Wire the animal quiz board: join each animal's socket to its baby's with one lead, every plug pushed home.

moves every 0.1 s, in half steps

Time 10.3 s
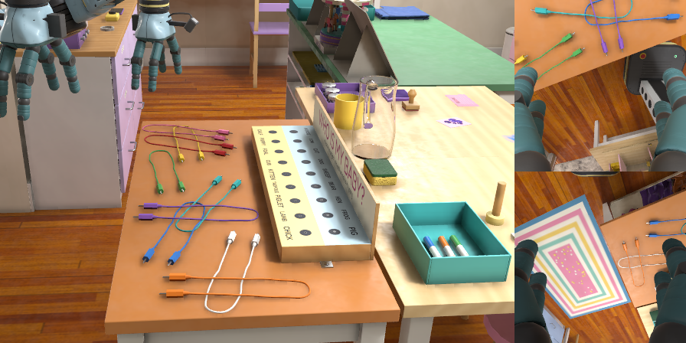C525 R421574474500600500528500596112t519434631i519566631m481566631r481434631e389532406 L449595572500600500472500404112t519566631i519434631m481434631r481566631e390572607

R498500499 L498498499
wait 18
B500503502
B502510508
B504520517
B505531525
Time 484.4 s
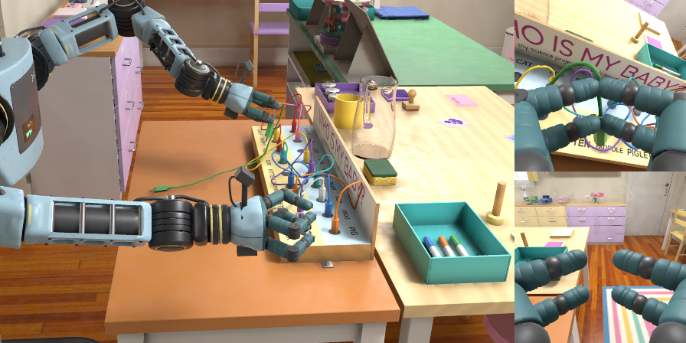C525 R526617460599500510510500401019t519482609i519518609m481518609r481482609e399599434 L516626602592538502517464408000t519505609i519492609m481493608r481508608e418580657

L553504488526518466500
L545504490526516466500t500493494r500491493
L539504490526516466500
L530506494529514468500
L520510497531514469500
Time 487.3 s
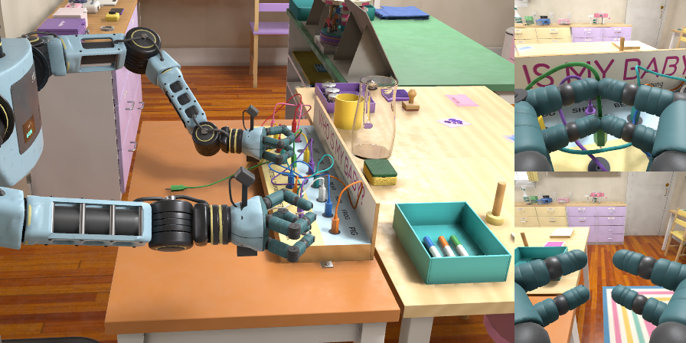C525 R526617460599500510510500401019t519482609i519518609m481518609r481482609e399600434 L527643600600500491491500400000t519505609i519492609m481493608r481508608e426602650

L478510512
L471504514
L463500518
L460498521
L459498523
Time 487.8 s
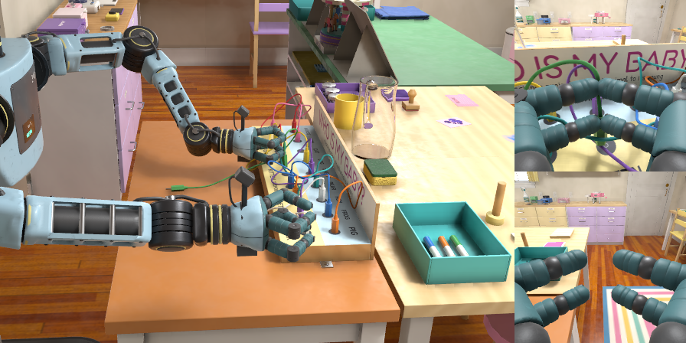C525 R526617460599500510510500401019t519482609i519518609m481518609r481482609e399600434 L520644603600500491491500400000t519505609i519492609m481493608r481508608e423602655

L461498523
L471498516
hold
L499498498
L515496486i500506496
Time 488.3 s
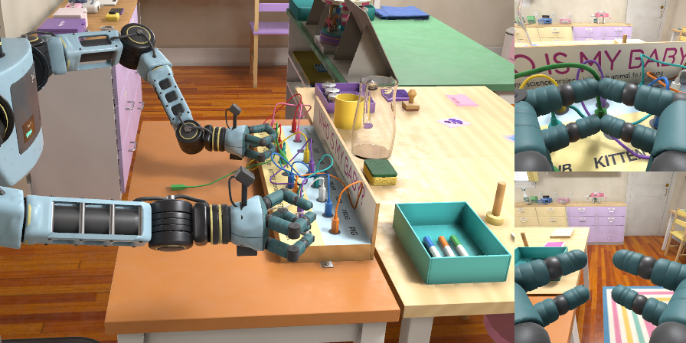C525 R526617460599500510510500401019t519482609i519518609m481518609r481482609e399600434 L517644605600500490490500400000t519505609i519492609m481494607r481507607e420601659

L523496479m500503498r500497498
L525494477i500507496
L518494481
L511494487m500503498
Lt500495497r500496498
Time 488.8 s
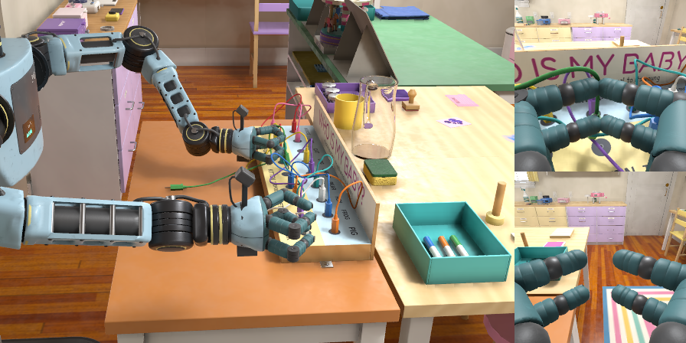C525 R526617460599500510510500401019t519482609i519518609m481518609r481482609e399600434 L521643601600500491491500400000t519505609i519492609m481494607r481507607e423602654

Li500507495
Lt500495496i500508495m500504497r500496497
hold
Lr500496497
Lt500494496m500505497
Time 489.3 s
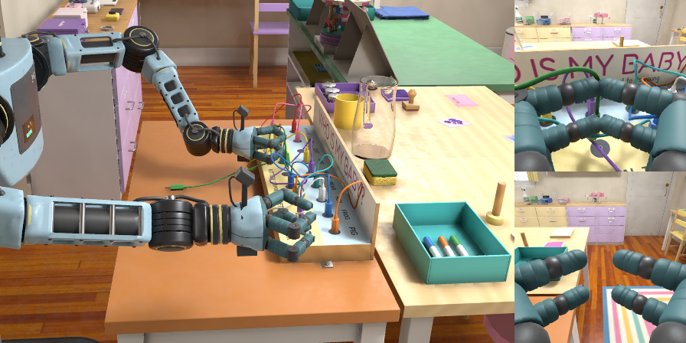C525 R526617460599500510510500401019t519482609i519518609m481518609r481482609e399600434 L521643600600500491491500400000t519505609i519492609m481494607r481506607e424602654

L498486501i500509494r500495497
L501466502
L501442502t500494495r500495496
L499424502i500510493m500505496
L496426501496508499500r500494496
